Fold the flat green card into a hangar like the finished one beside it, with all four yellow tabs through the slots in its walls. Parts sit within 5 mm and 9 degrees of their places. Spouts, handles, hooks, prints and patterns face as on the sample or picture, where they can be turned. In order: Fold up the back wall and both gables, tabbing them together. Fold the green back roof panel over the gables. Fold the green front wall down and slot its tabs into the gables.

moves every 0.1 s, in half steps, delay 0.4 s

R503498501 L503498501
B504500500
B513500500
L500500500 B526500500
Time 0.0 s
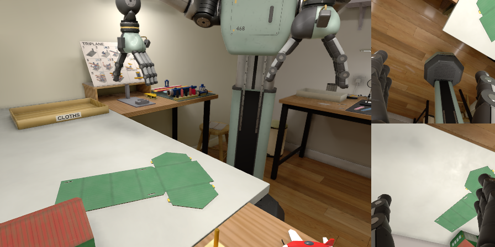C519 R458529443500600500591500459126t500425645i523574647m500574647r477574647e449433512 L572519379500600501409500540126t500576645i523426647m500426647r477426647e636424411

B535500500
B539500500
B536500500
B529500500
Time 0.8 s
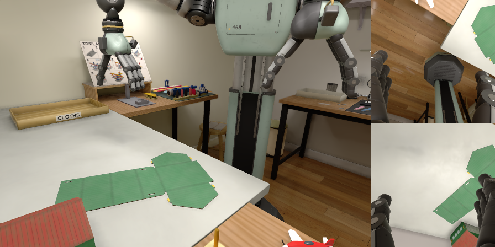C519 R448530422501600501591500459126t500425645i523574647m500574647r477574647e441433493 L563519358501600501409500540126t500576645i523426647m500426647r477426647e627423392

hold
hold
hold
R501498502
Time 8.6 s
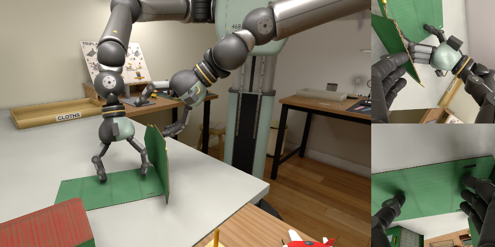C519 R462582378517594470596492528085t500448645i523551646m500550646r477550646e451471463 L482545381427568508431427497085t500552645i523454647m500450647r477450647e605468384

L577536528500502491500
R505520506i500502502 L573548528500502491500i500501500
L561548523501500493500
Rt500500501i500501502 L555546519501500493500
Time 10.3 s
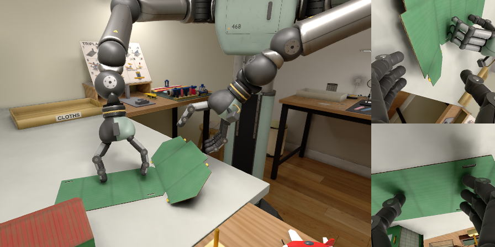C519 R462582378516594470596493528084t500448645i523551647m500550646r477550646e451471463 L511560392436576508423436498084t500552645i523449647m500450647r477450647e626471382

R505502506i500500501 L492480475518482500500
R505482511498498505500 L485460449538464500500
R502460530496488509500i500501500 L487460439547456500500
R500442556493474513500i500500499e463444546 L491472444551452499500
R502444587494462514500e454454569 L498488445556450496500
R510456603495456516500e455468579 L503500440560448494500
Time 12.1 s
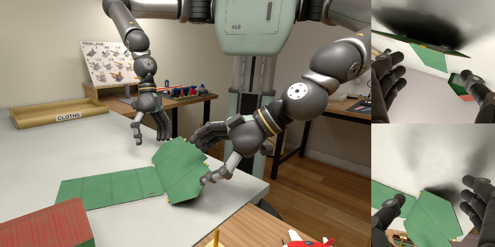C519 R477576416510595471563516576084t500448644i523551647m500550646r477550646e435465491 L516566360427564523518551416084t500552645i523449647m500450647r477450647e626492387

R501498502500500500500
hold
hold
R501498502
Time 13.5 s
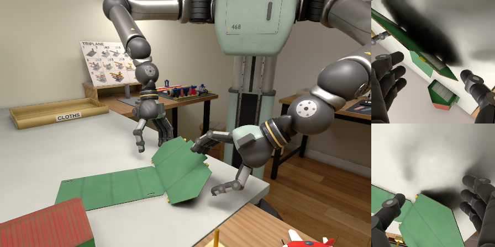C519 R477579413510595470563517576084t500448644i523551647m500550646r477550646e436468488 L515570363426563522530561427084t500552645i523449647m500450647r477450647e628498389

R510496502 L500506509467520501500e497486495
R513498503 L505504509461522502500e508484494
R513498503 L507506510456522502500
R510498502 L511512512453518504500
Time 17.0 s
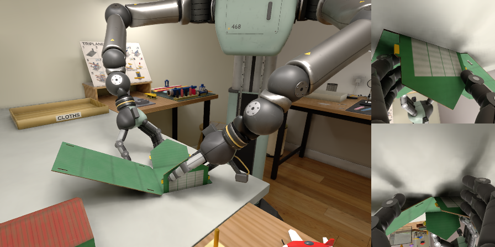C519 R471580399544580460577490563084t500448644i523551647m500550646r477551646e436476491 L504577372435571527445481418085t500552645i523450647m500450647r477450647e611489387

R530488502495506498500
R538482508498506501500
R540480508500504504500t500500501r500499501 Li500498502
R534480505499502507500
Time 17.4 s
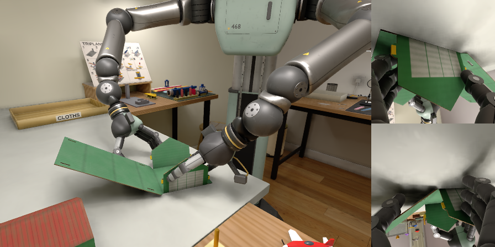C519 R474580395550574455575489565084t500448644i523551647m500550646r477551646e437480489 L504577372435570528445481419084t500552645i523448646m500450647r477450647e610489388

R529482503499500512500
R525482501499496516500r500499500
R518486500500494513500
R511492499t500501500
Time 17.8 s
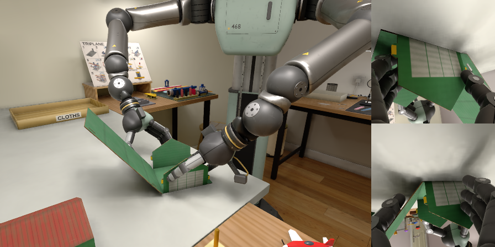C519 R481576397546575453577492563085t500447645i523551647m500550646r477551647e436478492 L504577372435570528445481419085t500552645i523449646m500450647r477450647e610489388

R504500500501500502500 Li500498501
hold
Rt500502500r500500499 L504520503495500503500
R501500502500498500500
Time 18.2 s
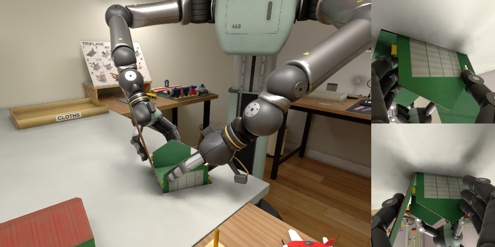C519 R485574397541579454576499565085t500447645i523551647m500550646r477550647e436476491 L504577372435570528445481419085t500552645i523449647m500450647r477450647e610489388

R501500502500496500500
R503498501
R507498501
R510500502t500502499 Li500499502
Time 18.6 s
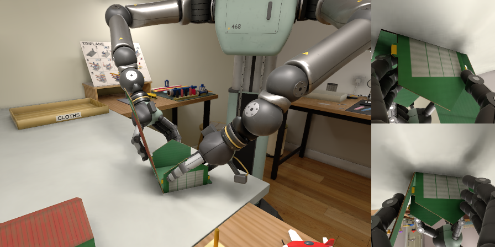C519 R485574397541579454575499566085t500447645i523551647m500550646r477550646e436476491 L504577372435571528445481419085t500552645i523449646m500450647r477450647e609489387

R510500502
R510500502500502500500r500501501 L504520503497502504500
R509500500 L502520504497504504500i500499501
R509500500500504500500 L502520504495506503500
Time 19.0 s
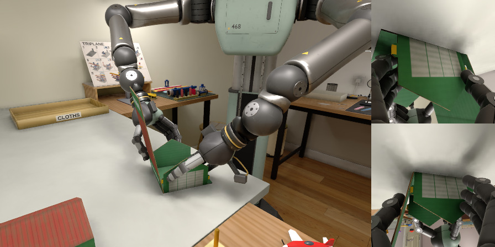C519 R485574397541579454575499566085t500448645i523551647m500550646r477550646e436476491 L504577372435571528444481419085t500552645i523449646m500450647r477450647e609489387

R511500499 L502520504495506503500t500499500
R511500499t500501501 L501522502496504505500
R513500500t500502501r500499500 Lt500499499
R513500500500498500500 L504522503495502503500
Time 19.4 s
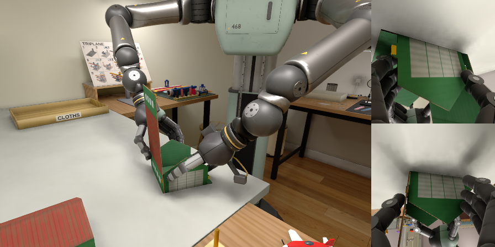C519 R487574397540579454576499565084t500448644i523551647m500550646r477551647e436476491 L504577372436571530442482421085t500552645i523450647m500450647r477450647e608489388

R511500499
Rt500505501 L504522503t500499500
hold
Rt500506501
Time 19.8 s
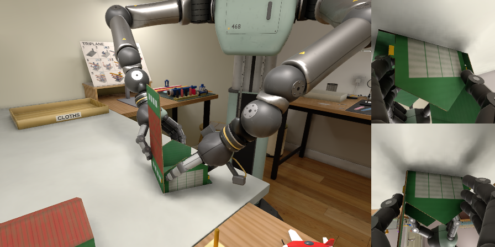C519 R488574398540579453577499564087t500445644i523551647m500550646r477551647e436476491 L504577372437571531441482422085t500552644i523449646m500450647r477450647e607489388

R501494497500498500500t500507501 L506522499498496505500t500499501
R487486497500496500500 L509524495505486506500i500500502
R481470498501490497500t500507501e496478502 L513526491511480508500
R486452498500482496500t500505500e496468497 L515526490514478509500i500501502
R490446498500474496500t500499500 L515526490515476508500i500501501
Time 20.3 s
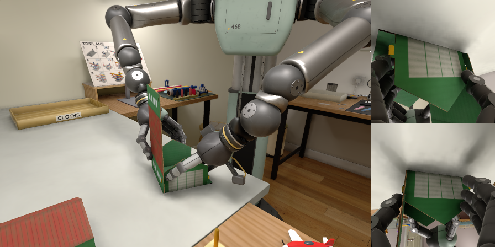C519 R488573398540579454576499565087t500446645i523551647m500550646r477551647e436476491 L504577372436570531442482421085t500552644i523449646m500450647r477450647e607489388

R493448499498468496500t500497499 L515528490515476508500t500501500
R501462502496470500500 L513526491515478508500
R510482506496478505500 L514526493514480506500
R519494511496484506500t500499500 L513524495510484506500
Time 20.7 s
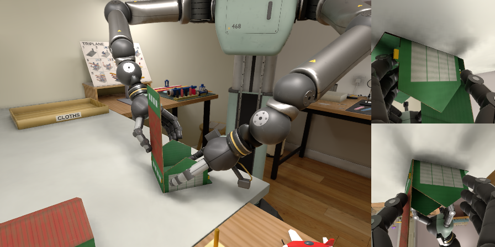C519 R485563397550577460565497576081t500451646i523551647m500550646r477550647e435470491 L506579369428563529457494410084t500552645i523449647m500450647r477450647e612494389

R527500513497488508500t500499500 L509522500502490504500
R529504512496488509500 Li500503501
R526510511497488511500 Li500504501
R521516510497488513500t500502500 L505518504496500500500
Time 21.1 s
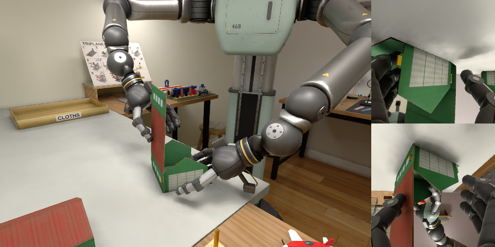C519 R487560399553578466552501585085t500447645i523551647m500550646r477550647e436467490 L507580367423557527469504405084t500552645i523447646m500450647r477450647e616499390

R516520510497488515500 Li500505502
R514522509497488515500
R511522508498490514500t500503501 Li500505502
R507522505499492512500 Li500506501
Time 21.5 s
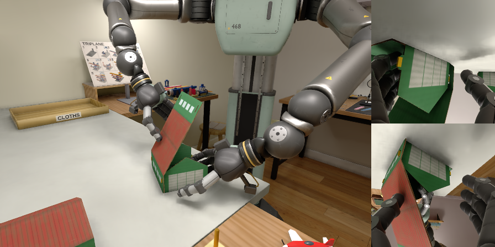C519 R492562401550581468545507589086t500446645i523551647m500550646r477550647e436466488 L507580367423557527469504405085t500552645i523447646m500450647r477450647e617499391

R505522502
R503518501t500503500 Li500506501
hold
Li500506501
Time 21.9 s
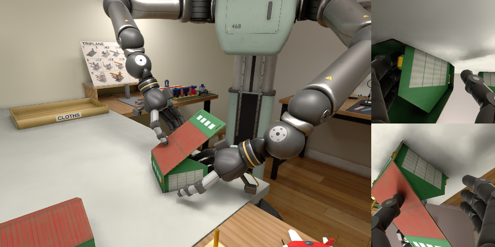C519 R494566403543585470537514592085t500447645i523551647m500550646r477550647e437466485 L507580367423557527469504405085t500552645i523448647m500450647r477450647e616499391

hold
R502510504
Rt500503501 L505510502t500497500i500505500m500503500r500503500
L509494504t500493500i500507500m500506500r500506500
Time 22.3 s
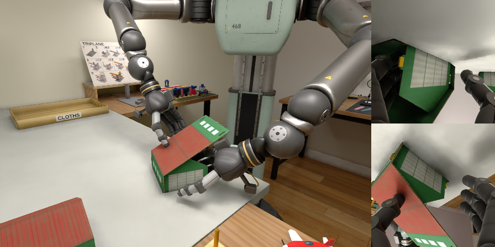C519 R494567402543585468537516592085t500447644i523551647m500550646r477550647e437467485 L507580368423557528469504405085t500552645i523449647m500450647r477450647e616499391

L540480508496496497500t500490500i500505500m500504500r500504500
Rt500504501 L591470519499494489500t500497500i500505500m500505500r500505500
L617468505498492483500t500499500i500505500m500505500r500505500e611458488
L609466471497490481500i500505500e579448488
Rt500505501e506498486 L584462445495488478500t500498500
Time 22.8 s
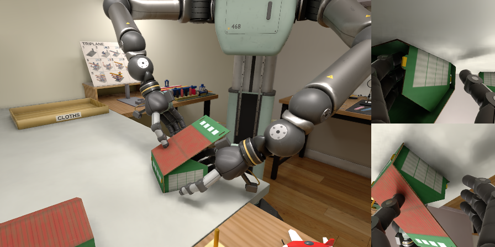C519 R493567402543585468537516592085t500447644i523551647m500550646r477550647e437467485 L513578369424560525471504404074t500546645i523454647m500454647r477454647e623498390

L561458439496488475500t500497500
L533448454498490470500t500499500
L503432480500488462500t500493500i500504500m500504500r500504500
L479414498504486455500t500498500i500501500m500501500r500501500
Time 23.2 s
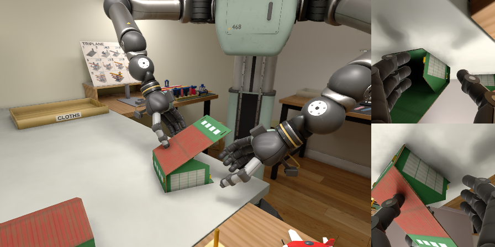C519 R494567402542585469537515592085t500447645i523551647m500550646r477550647e437467485 L536570361433572517480505402069t500546645i523459647m500459647r477459647e643488387

L467404501507484449500t500496500i500502500m500502500r500502500
Rt500505501 L463410503507484449500t500501500i500498500m500499500r500499500
L463430508507486456500
L460452523504492464500t500501500e367434521
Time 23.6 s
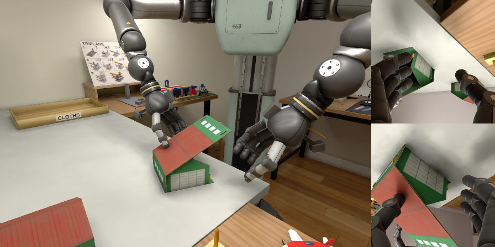C519 R494567402543585469537515592085t500447645i523551647m500550646r477550647e437466484 L536555356455588512492510401064t500542645i523461647m500461647r477461647e635474383

L458478546502496474500e394448525
L454492573502498481500e417458527
L449500598502500486500e431468527
L453502601501500488500e435478527
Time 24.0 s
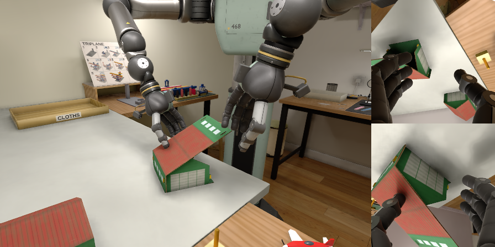C519 R494567402543585469537515592084t500448645i523551647m500550646r477550647e437466484 L528542359482598513504514401064t500542645i523460647m500460647r477460647e608458384

L461504590502500490500e445490524
L479516565e471502513
L501532542e497516499
L518544522e514532488
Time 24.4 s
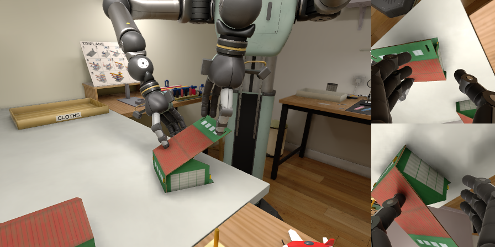C519 R494567402543585469537515592085t500448645i523551647m500550646r477550647e437466484 L519542377492599514506514401064t500542645i523460647m500460647r477460647e593450389

L527558518499500503500e525538483
L531564516498500505500e530538484
L534560514497500508500
L531552513497500511500
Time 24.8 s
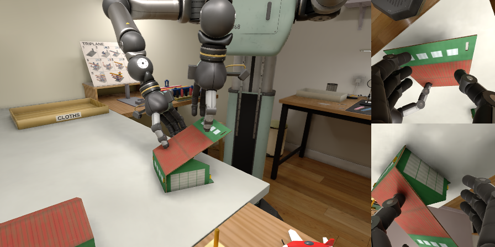C519 R494567402543585469537515592085t500448645i523551647m500550646r477550647e438466484 L518550387494599514507515401064t500542645i523460647m500460647r477460647e591453389

L525550510497500513500
L516550505497500511500
L507550501497500511500
Rt500505500 L499544498497500511500
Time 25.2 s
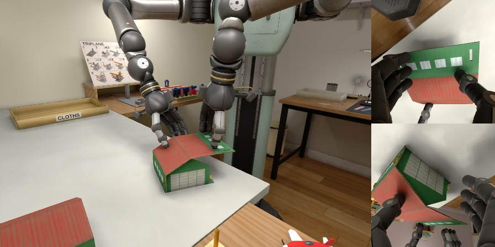C519 R494568402543585469537515592085t500448645i523551647m500550646r477550647e437467484 L524562390489599512506513401065t500542645i523460647m500460647r477460647e600460386

L497542499497500508500
L492532497497500508500
L487526496497500508500
L484522495497500508500
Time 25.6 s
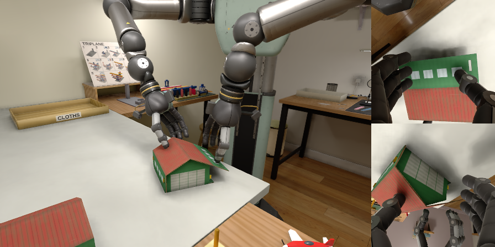C519 R494568402543585469537515592085t500448645i523551647m500550646r477550647e437467484 L525573391481598510505511401065t500542645i523460647m500460647r477460647e605468384

L479516495499500507500t500501500
L481508494498502505500
R506508504 L480504497498502505500
L480502497
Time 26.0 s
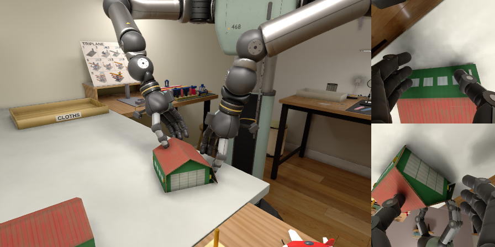C519 R494568402543585469537515592084t500448645i523551647m500550646r477550647e438467484 L522579389475597507505509400064t500542645i523460647m500460647r477460647e605473385

R509510504 L479500495
L484498495499500503500
L487496497r500501500
Rt500507502
